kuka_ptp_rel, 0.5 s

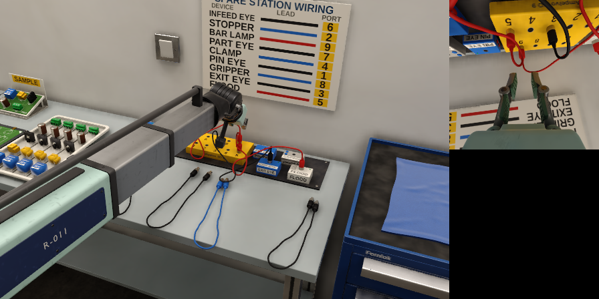R joints 5 87 161 160 16 -41 -15, 994 -48 122, 74 11 -67, -7 99 9, 28. Torso joints 684. Base. Camera -130 -475 753, 79 33 -52, 39 -92 1

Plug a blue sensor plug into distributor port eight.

PTP_REL {A1 1.06, A2 1.51, A3 -32.2, A4 -32.2, A5 2.59, A6 0.62, A7 41.63}
